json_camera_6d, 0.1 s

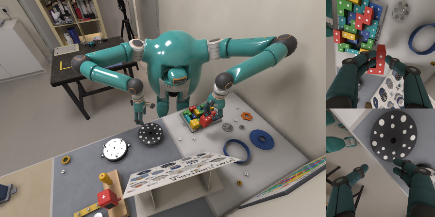R -119 51 842, 3 65 76, -19 75 -63, 56, tips 0 -37 146, 12 36 147, -12 36 147. L 259 38 789, 2 65 76, 62 59 -52, 16, tips 0 17 145, 12 -16 147, -12 -16 146. Base. Camera 787, -2 -64 -76
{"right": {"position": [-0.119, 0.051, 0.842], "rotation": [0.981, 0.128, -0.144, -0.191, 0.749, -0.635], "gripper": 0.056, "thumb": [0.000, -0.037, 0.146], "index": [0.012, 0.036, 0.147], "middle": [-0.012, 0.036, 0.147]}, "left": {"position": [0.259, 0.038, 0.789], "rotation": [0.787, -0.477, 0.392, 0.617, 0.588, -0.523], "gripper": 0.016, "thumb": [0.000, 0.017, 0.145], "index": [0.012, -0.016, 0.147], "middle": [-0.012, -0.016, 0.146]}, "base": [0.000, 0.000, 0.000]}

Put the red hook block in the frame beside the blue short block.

{"right": {"position": [-0.119, 0.052, 0.843], "rotation": [0.981, 0.128, -0.144, -0.191, 0.750, -0.633], "gripper": 0.056, "thumb": [0.000, -0.037, 0.146], "index": [0.012, 0.037, 0.147], "middle": [-0.012, 0.037, 0.147]}, "left": {"position": [0.236, 0.002, 0.825], "rotation": [0.878, -0.377, 0.297, 0.479, 0.663, -0.576], "gripper": 0.001, "thumb": [0.000, 0.002, 0.139], "index": [0.012, -0.003, 0.141], "middle": [-0.012, -0.004, 0.142]}, "base": [0.000, 0.000, 0.000]}
